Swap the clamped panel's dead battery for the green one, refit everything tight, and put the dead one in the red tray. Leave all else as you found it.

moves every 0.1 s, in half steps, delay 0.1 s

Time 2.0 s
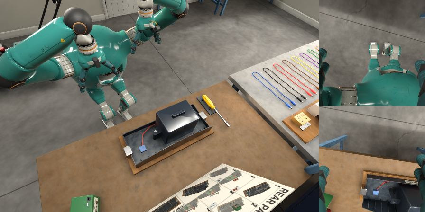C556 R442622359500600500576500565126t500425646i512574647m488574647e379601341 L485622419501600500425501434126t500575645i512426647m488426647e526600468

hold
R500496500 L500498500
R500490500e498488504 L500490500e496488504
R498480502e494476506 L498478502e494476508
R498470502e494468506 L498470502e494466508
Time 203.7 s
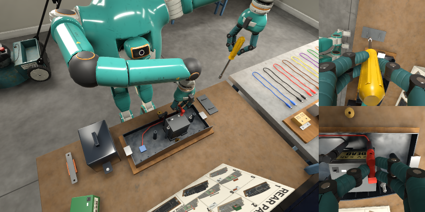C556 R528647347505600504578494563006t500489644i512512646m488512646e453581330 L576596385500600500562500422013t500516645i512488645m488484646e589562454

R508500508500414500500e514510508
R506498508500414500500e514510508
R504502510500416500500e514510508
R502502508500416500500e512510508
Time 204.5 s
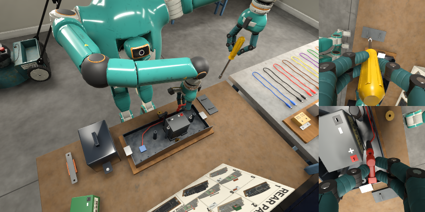C556 R529647351497600506462493592006t500489644i512512646m488512646e458584333 L576596385500600500562500422013t500516645i512488645m488484646e589562454

Li500511496
R500500500500498500500
hold
R500500500498500500500
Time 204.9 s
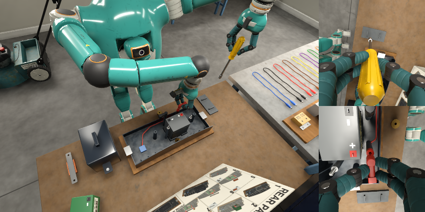C556 R529647352496600506449493586006t500489644i512512646m488512646e458585333 L576596385500600500562500422013t500516645i512488645m488484646e589562454

R498502500496502504500
R498506500496504508500
R498508500496502506500
R498510500
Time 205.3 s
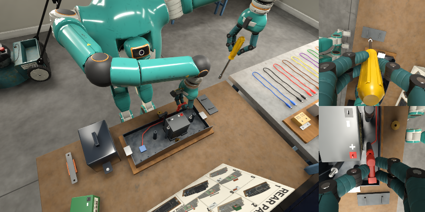C556 R529648352494600504451493587006t500489644i512512646m488512646e459584334 L576596385500600500562500422013t500516645i512488645m488484646e589562454

R500512500
R500512500
hold
R500502500 Lt500480491m500520491
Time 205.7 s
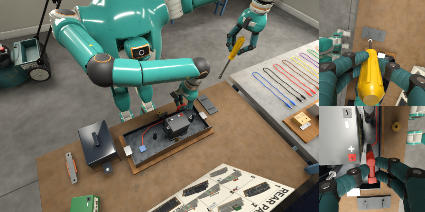C556 R529650352493600503451494587006t500489644i512512646m488512646e460586334 L576596385500600500562500421013t500516645i512488645m488484646e589562454

hold
hold
Rt500509496i500492497m500492497
Rt500499500i500499500m500499500
Rt500498500i500501500m500501500
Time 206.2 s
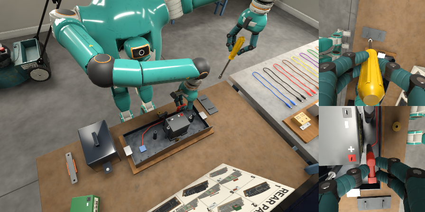C556 R529651352493600503451494587007t500488645i512512646m488512646e460586334 L576596385500600500562500422013t500516645i512488645m488484646e589562454

Rt500498500i500503500m500503500
Rt500497500i500504500m500504500
Rt500493500i500508500m500508500
Rt500493500
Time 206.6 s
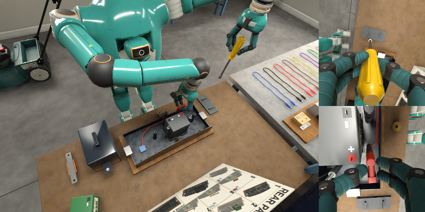C556 R529651352493600503451494587015t500483645i512516646m488516646e460586334 L576596385500600500562500422013t500516645i512488645m488484646e589562454

Rt500494500i500506500
Rt500497501
Rt500498501
R500494500m500501500
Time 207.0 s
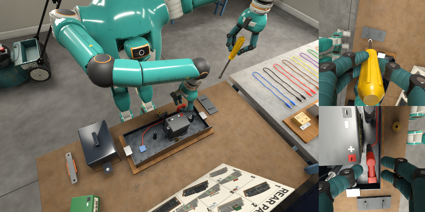C556 R529651352493600503451494587027t500477645i512522646m488521646e460586334 L576596385500600500562500422013t500516645i512488645m488484646e589562454

R500482500
R500474500
R500472500
R492470480500502498500t500492500i500508500m500508500
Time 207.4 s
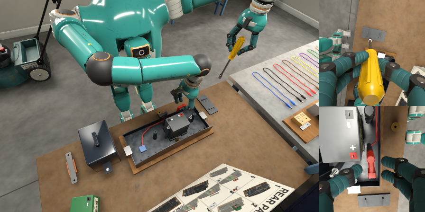C556 R529646352493600503451494587027t500477646i512522647m488522646e460583334 L576596385500600500562500422013t500516645i512488645m488484646e589562454

R477462444498502494500t500483500i500517500m500517500
R464476421498502492500t500476500i500524500m500524500
R460508413498502492500t500477500i500523500m500523500e439502463
R471526433498502494500
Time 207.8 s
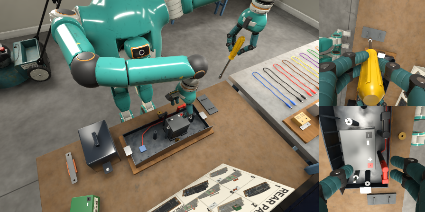C556 R522642337498600501452498588070t500455646i512543647m488543647e449582328 L576596385500600500562500421013t500516645i512488645m488484646e589562454

R487514466
R498502494
hold
hold
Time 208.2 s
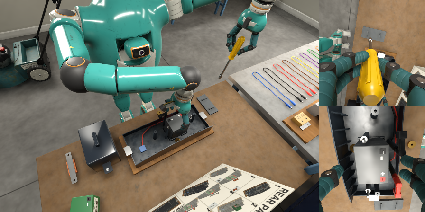C556 R521644332499600501452499588085t500448646i512551647m488551647e446582326 L576596385500600500562500422013t500516645i512488645m488484646e589562454

R516530510
R530558517500502500500
R522560514
R508544504
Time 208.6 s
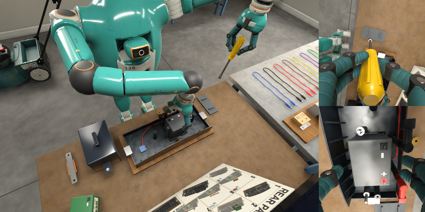C556 R525653335499600501453499588086t500448646i512551647m488551647e451588328 L576596385500600500562500422013t500516645i512488645m488484646e589562453

R500536498
R498534500t500506500i500496500m500496500
R500520500t500514500i500488500m500488500
hold
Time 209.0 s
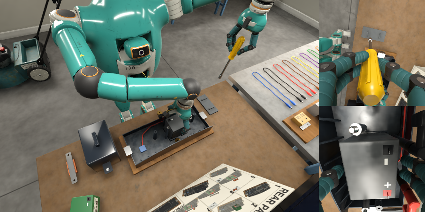C556 R525659335499600501453499588082t500450646i512549647m488549647e451592328 L576596385500600500562500421013t500516645i512488645m488484646e589562454

R500500500t500508500i500488500m500488500
Rt500492500i500499500m500499500
Rt500509499i500489499m500489499
Rt500528494i500477496m500477496
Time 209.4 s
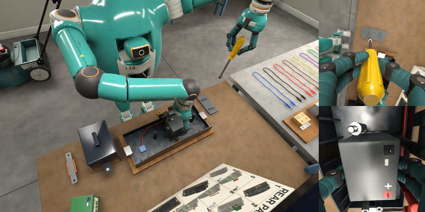C556 R525660335499600501453499588068t500455646i512540647m488540647e451592328 L576596385500600500562500422013t500516645i512488645m488484646e589562454

Rt500542487i500466491m500466491
hold
Rt500543485i500462489m500462489
hold
Rt500542485i500463489m500463489
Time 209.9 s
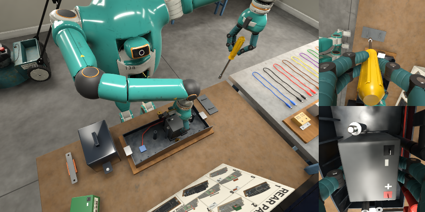C556 R525660335499600501453499588063t500459645i512539647m488539646e451592328 L576596385500600500562500421013t500516645i512488645m488484646e589562454

Rt500541486
hold
Rt500540487i500464490m500464490
R500492500
R500480500e498480500
R500452500
R502412500
R502382502i500466491m500466491
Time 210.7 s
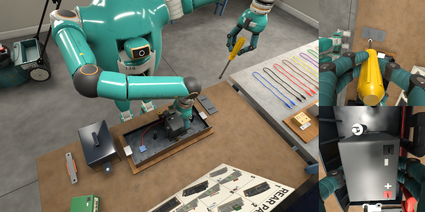C556 R525652335499600501453499588063t500458645i512538647m488538647e451587328 L576596384500600500562500421013t500516645i512488645m488484646e589562454

R500380500
R500390500
R500396500e500446512
R500416502e500454512
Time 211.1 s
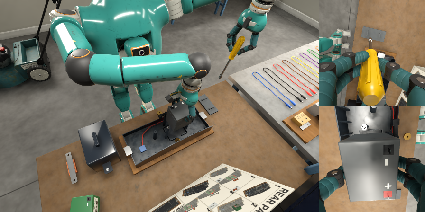C556 R525629335499600501453499588063t500459645i512539647m488539647e450575330 L576596385500600500562500422013t500516645i512488645m488484646e589562454

R500454502e500476508
Re500494502
hold
hold
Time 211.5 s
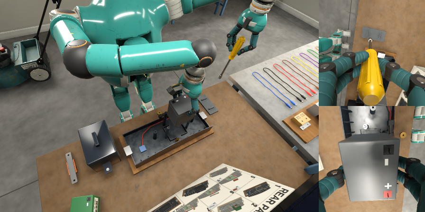C556 R525624335499600501453499588063t500459645i512539647m488539647e451573330 L576596385500600500562500422013t500516645i512488645m488484646e590562453

hold
hold
R498492502
R498492502
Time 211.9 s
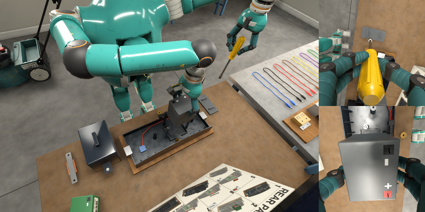C556 R525624335499600501453499588063t500458645i512539647m488539647e451573330 L576596385500600500562500422013t500516645i512488645m488484646e590562454

hold
hold
R460488485500514500500
R419486466500528500500e419490464
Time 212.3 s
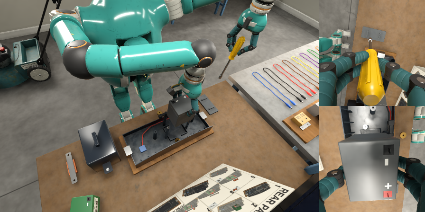C556 R522624334499600501456499590063t500459645i512539647m488539647e448573329 L576596385500600500562500422013t500516645i512488645m488484646e590562454

R393484452500536500500e395486462
R387484454500538500500e391488468
R389484456500538500500e389490476
R391488454500538502500e392492484
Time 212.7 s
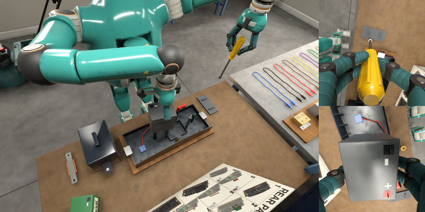C556 R498623323500600501483499599063t500459645i512539647m488539647e424571321 L576596384500600500562500421013t500516645i512488645m488484646e589562454

R391486454500540502500e394490494
R389486454502540502500e394492502
R389486454502538500500e396494510
R389488454500540500500e400494516
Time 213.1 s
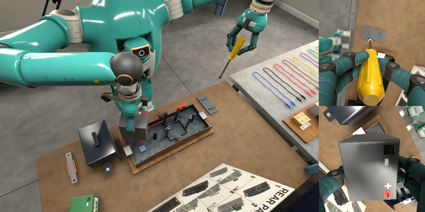C556 R474622313500600501513499599063t500459645i512539647m488539647e400570321 L576596385500600500562500421013t500516645i512488645m488484646e589562454

R391488454500540502500e406494522
R393488454500538502500e413496528
R391488454500538502500e417496534
R391490456500538500500e423498536
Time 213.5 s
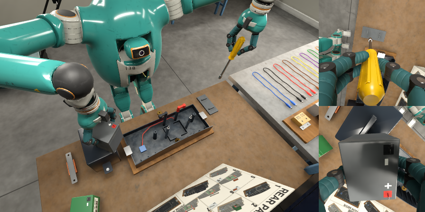C556 R450621302500600501542499591063t500459645i512539647m488539647e380570327 L576596385500600500562500422013t500516645i512488645m488484646e589561454

R391492454500540500500e429500536
R393492454500538502500e439500535
R391490454500538502500e445498537
R391490456500540500500e451498537
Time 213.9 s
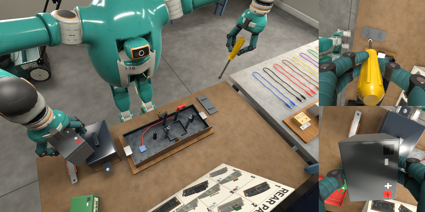C556 R426621292501600502567498575063t500459645i512539647m488539647e365570335 L576596384500600500562500422013t500516645i512488645m488484646e589562454

R391496456500540500500e461500531
R391496454500538502500e467500529
R393498454500538502500e474502523
R393498454498538502500e478504520
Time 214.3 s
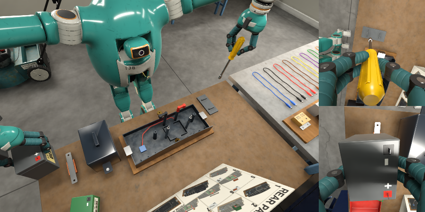C556 R402623282502600502586497552063t500459645i512539647m488539647e358571341 L576596384500600500562500422013t500516645i512488645m488484646e589562454

R391502456498540502500e484504514
R393504456500540502500e494506506
R395512456500538502500e502508496
R399520458500538500500e506512492
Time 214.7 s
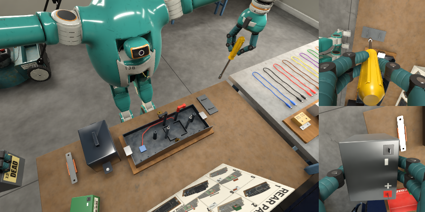C556 R378626271502600502597498524063t500459645i512539647m488539647e356573342 L576596385500600500562500422013t500516645i512488645m488484646e589562454

R413532466500536500500e508518488
R433540473498528502500e510520482
R466524487498516502500e506512488
R492498496e502500498
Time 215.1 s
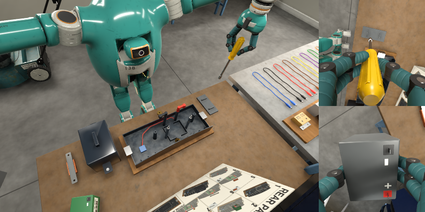C556 R363635265502600502600498503063t500458645i512539647m488539647e358576339 L575596384500600500562500421013t500516645i512488645m488484646e589562454

Re502498498
hold
hold
B500500501
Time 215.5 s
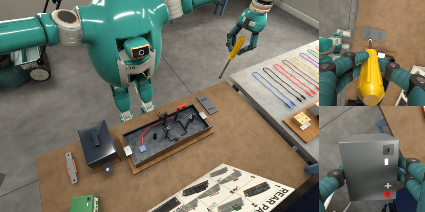C556 R363635265502600501600498503063t500458645i512539647m488539647e358576339 L576596385500600500562500421013t500516645i512488645m488484646e589562454

B502497508
B506492521
R502490500500500500500 B511487537
B515483551
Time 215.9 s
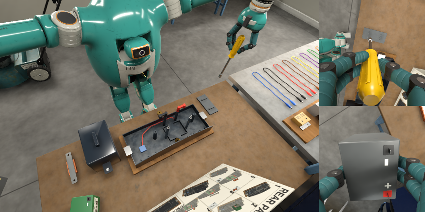C556 R372635257502600501600498509063t500458645i512539647m488539647e362576330 L577596389500600500567500425013t500516645i512488645m488484646e586562458

B518479561
B520477567
B521476570
B521476570
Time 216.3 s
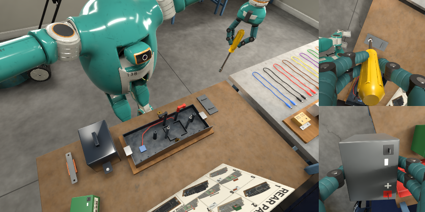C556 R405635230502600502596498528063t500458645i512539647m488539647e380577300 L579596400500600500580500440013t500516645i512488645m488484646e575562470

B520478566
B517481558
B514484547
B510489534
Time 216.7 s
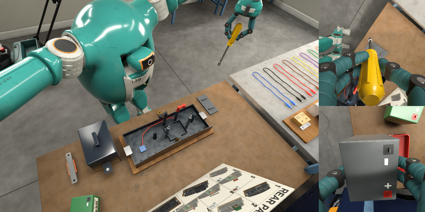C556 R439636212501600502589498545063t500459645i512539647m488539647e402577277 L580596410500600500589500455013t500516645i512488645m488484646e562562479

B505494519
hold
hold
hold
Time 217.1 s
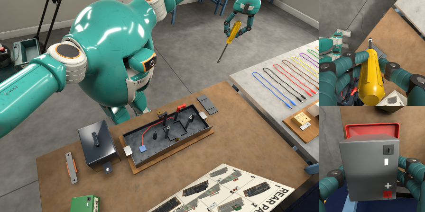C556 R444635210501600502588498548063t500458645i512539647m488539647e406577273 L579596413500600500591500458013t500516645i512488645m488484646e560562481

hold
hold
hold
hold
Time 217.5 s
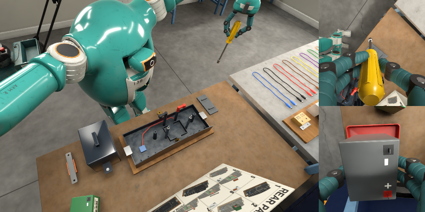C556 R445636210501600502588498548063t500458645i512539647m488539647e406577273 L579596413500600500591500458013t500516645i512488645m488484646e560562481

hold
R504530502
R506570502 Lt500481491i500512495m500519492
R506580504502500502500
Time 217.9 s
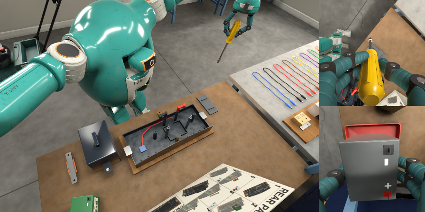C556 R445644210501600502588498548063t500458645i512539647m488539647e406579273 L579596413500600500591500458013t500516645i512488645m488484646e560562481

R504562502
R502546502
R498536504
R500526504
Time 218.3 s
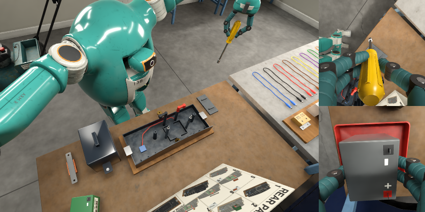C556 R446658210500600503588498548063t500458645i512539647m488539647e408584271 L579596413500600500591500458013t500516645i512488645m488484646e560562481

R500518502
R500508500
R500512502t500531492i500473494m500474494
R500506502t500511499i500491499m500491499
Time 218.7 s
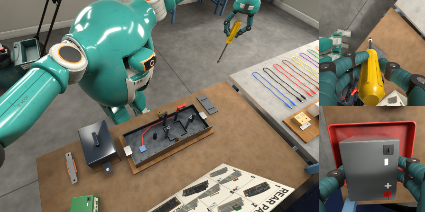C556 R446663210501600503588498548063t500458645i512539647m488539647e408586271 L579596413500600500591500458013t500516645i512488645m488484646e560562481

Rt500499500i500501500m500501500
Rt500498500i500502500m500502500
Rt500497500i500503500m500503500
Rt500497500i500504500m500504500
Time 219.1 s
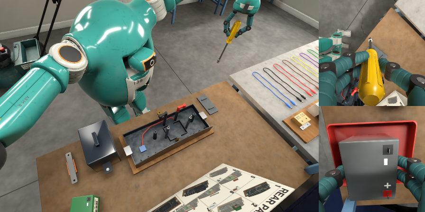C556 R446663210501600503588498548068t500455645i512541647m488541647e409587271 L579596413500600500591500458013t500516645i512488645m488484646e560562481

Rt500491500i500511500m500511500
Rt500493500i500509500m500509500
hold
Rt500499500
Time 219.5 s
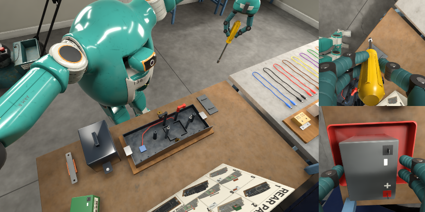C556 R446663210500600503588498548085t500448646i512550647m488551647e409587271 L579596413500600500591500458013t500516645i512488645m488484646e560562481

hold
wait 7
R502478500
R502458500
R500450500
